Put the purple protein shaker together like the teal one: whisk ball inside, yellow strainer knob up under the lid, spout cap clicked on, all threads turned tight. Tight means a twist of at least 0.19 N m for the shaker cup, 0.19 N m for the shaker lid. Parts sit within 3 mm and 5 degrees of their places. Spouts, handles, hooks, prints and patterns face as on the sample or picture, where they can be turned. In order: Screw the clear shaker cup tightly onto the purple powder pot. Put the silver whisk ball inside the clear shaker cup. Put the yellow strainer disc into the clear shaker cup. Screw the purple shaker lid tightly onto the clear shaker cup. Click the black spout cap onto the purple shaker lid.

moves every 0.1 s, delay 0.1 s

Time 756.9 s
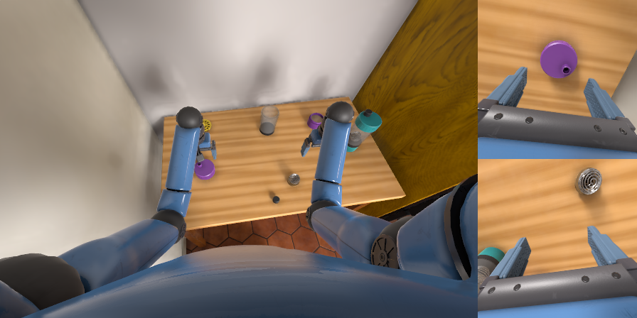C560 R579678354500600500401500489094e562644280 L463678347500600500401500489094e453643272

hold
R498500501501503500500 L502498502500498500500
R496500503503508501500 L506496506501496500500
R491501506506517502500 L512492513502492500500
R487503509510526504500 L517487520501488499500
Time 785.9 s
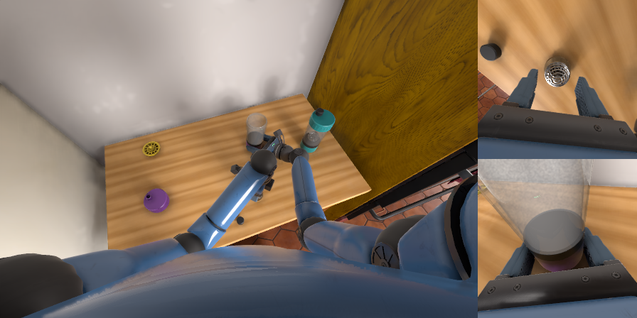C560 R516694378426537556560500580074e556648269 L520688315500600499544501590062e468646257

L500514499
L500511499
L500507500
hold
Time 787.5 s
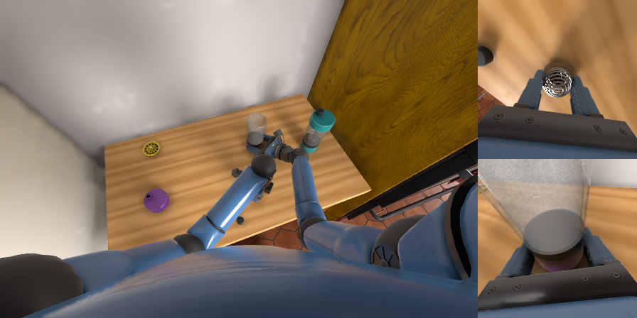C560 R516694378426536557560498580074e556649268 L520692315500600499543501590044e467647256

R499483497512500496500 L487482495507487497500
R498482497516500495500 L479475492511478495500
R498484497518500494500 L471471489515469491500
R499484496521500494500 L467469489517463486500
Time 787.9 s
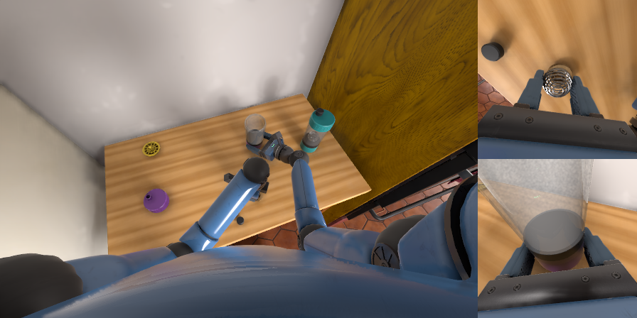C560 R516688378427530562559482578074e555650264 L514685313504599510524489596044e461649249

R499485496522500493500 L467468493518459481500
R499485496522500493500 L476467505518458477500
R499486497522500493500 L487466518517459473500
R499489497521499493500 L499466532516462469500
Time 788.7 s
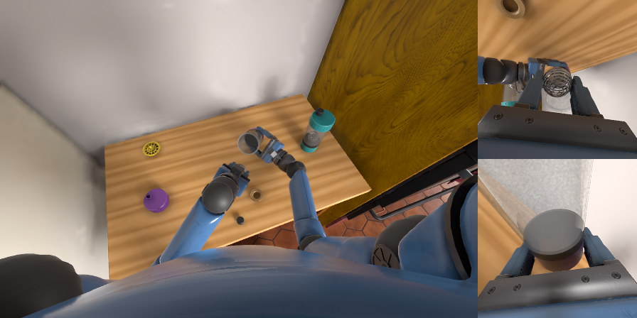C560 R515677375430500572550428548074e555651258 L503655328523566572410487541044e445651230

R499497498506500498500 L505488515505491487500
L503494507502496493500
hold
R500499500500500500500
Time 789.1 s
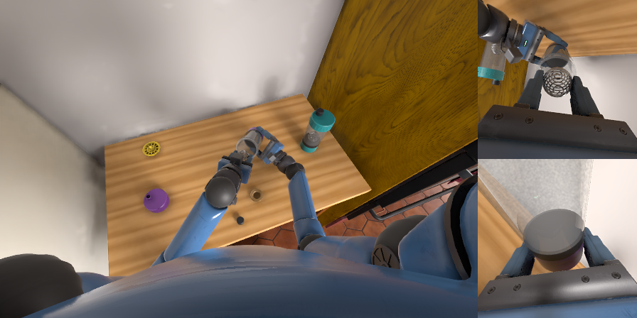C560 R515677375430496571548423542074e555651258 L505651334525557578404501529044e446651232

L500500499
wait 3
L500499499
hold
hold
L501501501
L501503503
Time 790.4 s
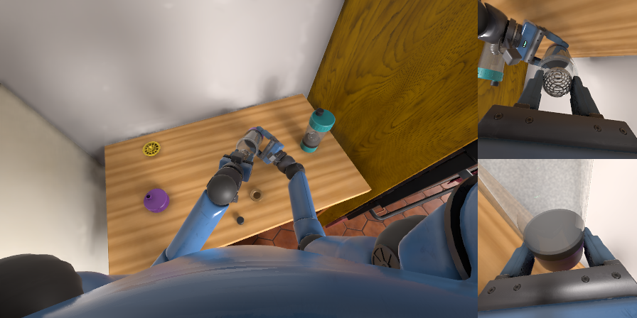C560 R515677375430496571548423542074e555651258 L506654338525558578404501530044e447651234

L503505507
L502503504500500500514
hold
hold
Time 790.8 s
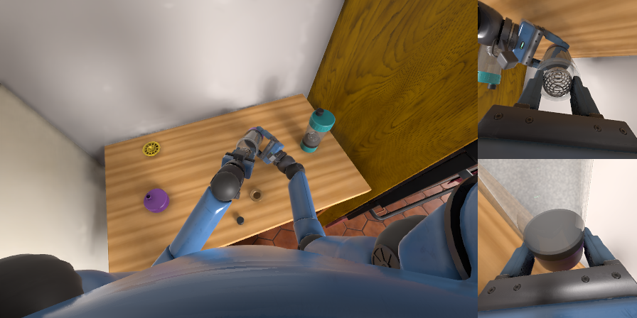C560 R515677375430496571548423542074e555651258 L507656340524557578404500530044e448651235

L500500500
hold
hold
hold
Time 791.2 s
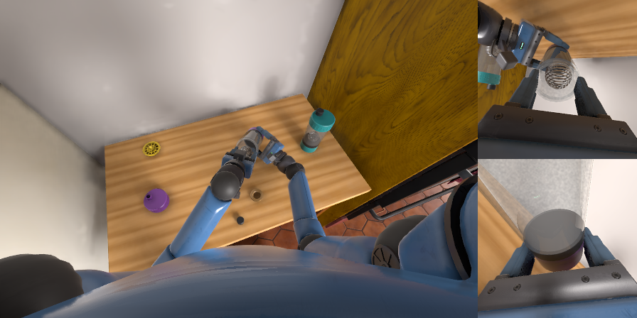C560 R515677375430496571548423542074e555651258 L507656340524557578404500530058e448651235

hold
L499498497
L497496494
R500499500499500501500 L491496494498499500500
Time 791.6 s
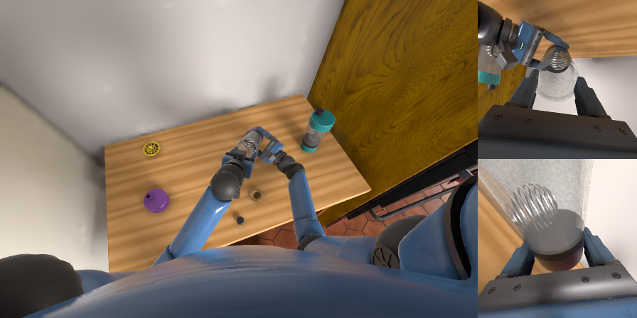C560 R515677375430496571548423542074e555651258 L507655340524557578404500530058e448651234

R500500500497500501500 L483498496496499500481
R500501500494500502500 L473502500494499500500
R500502501492500503500 L464505505491498500500
R500503501490500503500 L455510511488497500500
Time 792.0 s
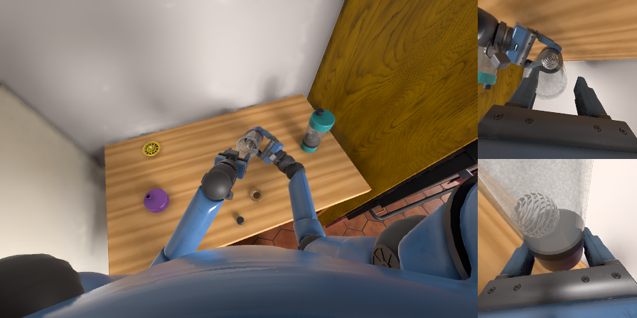C560 R515677375430499571549427547074e555651258 L498656339523563574404503528058e447651233

R501504501487500504500 L449514516486496501500
R501506501485500505500 L447516518486495502500
R501507502484500506500 L447517518485495502500
R501507503483500506500 L447516517485495501500
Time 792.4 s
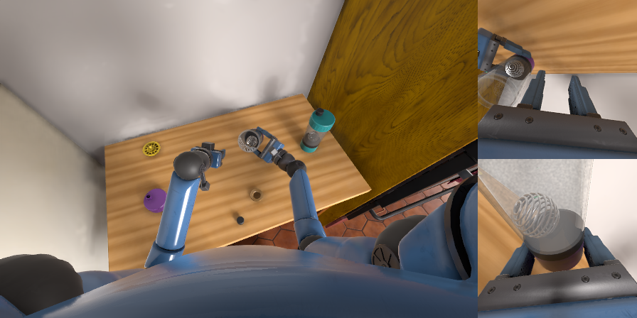C560 R515680375430509571553441561074e555651258 L475662345519577561403507521039e449651241

R500509502482500506500 L447516517486495502500
R500510502482500506500 L446516518486495502500
R501510502482500506500 L446516518486495502500
R501510502483500506500 L446515517486495503500
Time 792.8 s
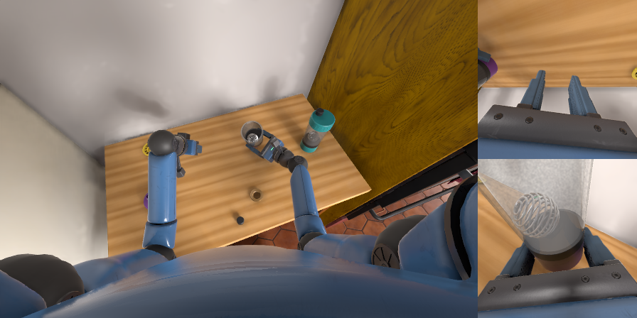C560 R516684377428522566557464574074e555650261 L451669353514589543401510512039e446649257

R501511502483500506500 L447515517486494504500
R501511502485500505500 L447515517486494504500
R501511501487500504500 L447514517486494503500
R500512500489500504500 L447514516487495504500
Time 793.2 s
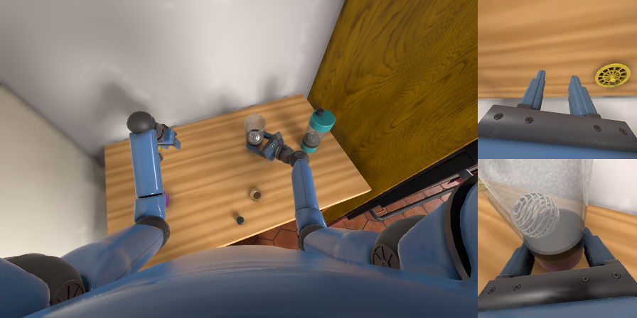C560 R516689378427531560559485579074e556649265 L430676359508596526400508504039e441644270

R500512501491500503500 L448513516487495504500
R500509500494500502500 L455511514489495504500
R500504500497500501500 L464509511491496504500
L475506507494497503500
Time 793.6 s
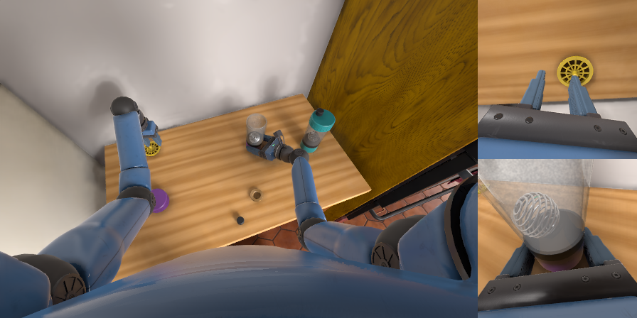C560 R516694378425536555559500580074e556648269 L406682366502600505400503494039e429630289

L485503505497498502500
R501501499 L493501503
hold
L501500500500500500500
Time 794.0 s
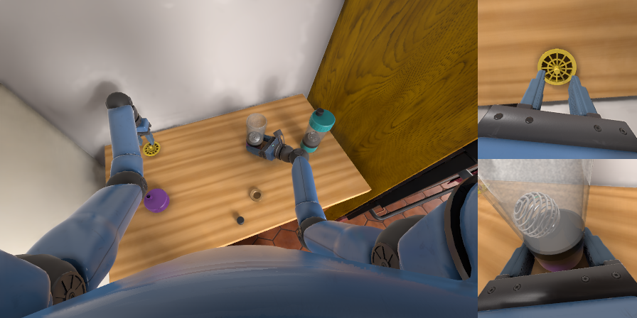C560 R516694378425537555559500580074e556648270 L400684369500600501400500492039e427627293

hold
L501500500500500500488
L500503500
L501508501499500500500
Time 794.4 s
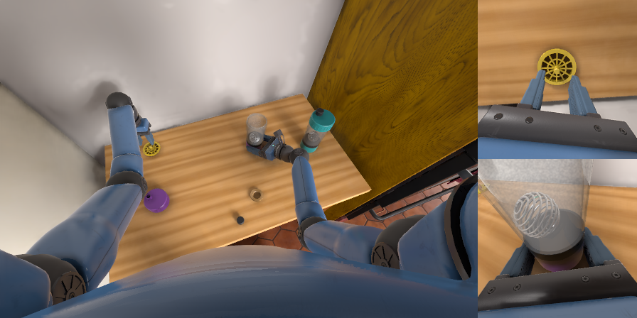C560 R516694378425537555559500580074e556648270 L400684368500600501400500492039e427627293

L501513501
L501517501
L501519500
L501517500
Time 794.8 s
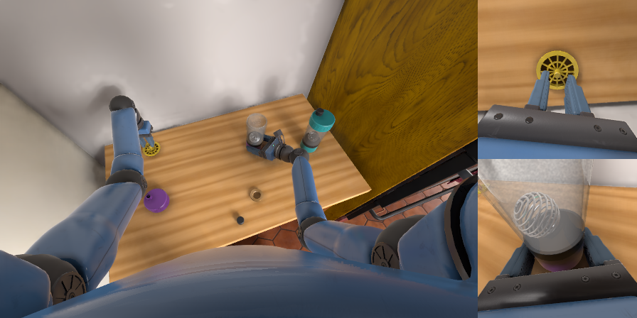C560 R516694378425537555559500580074e556648270 L401690369500600499400500492027e427626294

L500512500
L500507501
hold
hold
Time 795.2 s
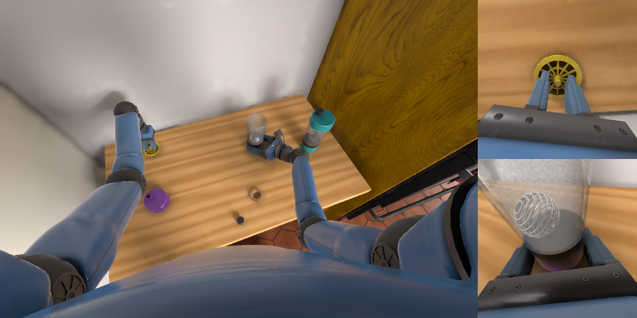C560 R516694378425537555559500580074e556648270 L401695369500600500400500492027e427626294

L500499500500500500479
hold
hold
hold
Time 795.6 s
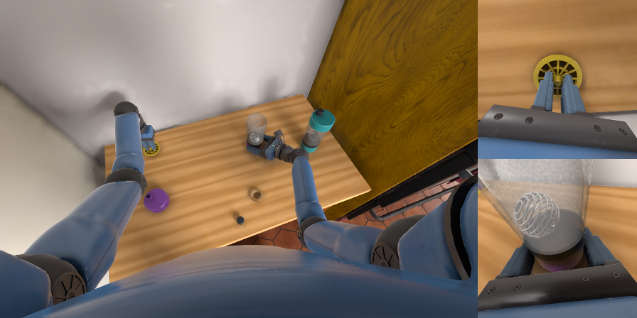C560 R516694378425537555559500580074e556648270 L401695369500600500400500492011e427625295

hold
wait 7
L502497501
L504493501
L511488501
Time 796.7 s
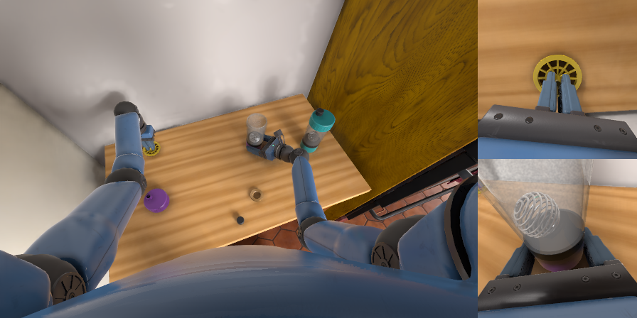C560 R516694378425537555559500580074e556648270 L401694369500600500400500492010e427626294

L519483501
L530478501
L540474502
L547473502
